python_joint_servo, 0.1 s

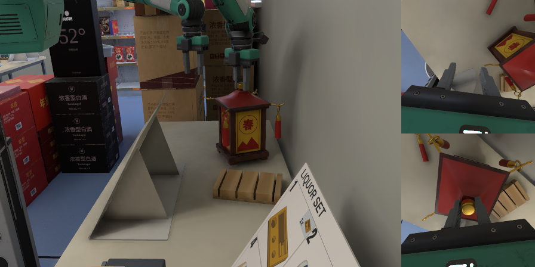R joints 92 -6 -125 56 -67 63 26, 679 70 261, 0 -1 -100, 49 -87 1, 27. L joints 83 47 -100 108 81 -77 104, 547 216 296, -1 -1 -100, 66 -75 1, 48. Torso joints 890. Base. Camera 321 -1038 528, 18 92 -35, 98 -20 -4
right.servo_j([1.611, -0.105, -2.185, 0.970, -1.169, 1.104, 0.455])
right.gripper.move(0.027)
left.servo_j([1.454, 0.814, -1.745, 1.878, 1.419, -1.339, 1.808])
left.gripper.move(0.048)
torso.move(0.890)
base.move(0.000, 0.000, 0.000)

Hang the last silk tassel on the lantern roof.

right.servo_j([1.613, -0.109, -2.185, 0.955, -1.162, 1.108, 0.496])
right.gripper.move(0.000)
left.servo_j([1.453, 0.815, -1.745, 1.880, 1.418, -1.339, 1.809])
